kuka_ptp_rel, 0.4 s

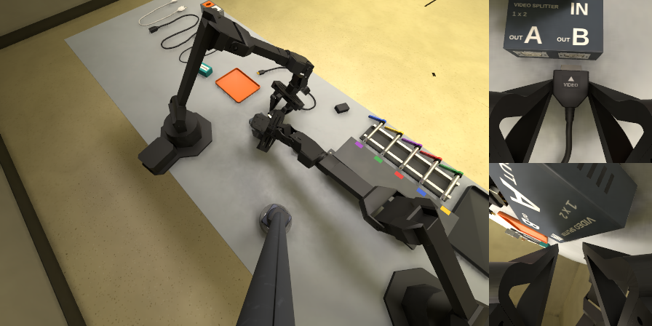R joints 75 61 43 15 20 -49, 242 261 40, 14 83 -55, -88 -15 -44, 30. L joints 34 32 89 8 87 13, 354 241 20, -47 14 -87, 30 95 -1, 39. Camera -114 36 644, 31 24 -92, 62 -79 0

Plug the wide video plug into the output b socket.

R: PTP_REL {A1 -0.22, A2 1.49, A3 -1.31, A4 0.62, A5 -0.54, A6 0.43}
L: PTP_REL {A1 0.21, A2 -0.25, A3 0.44, A4 0.00, A5 -0.18, A6 0.00}
L: GRIP(29.0)
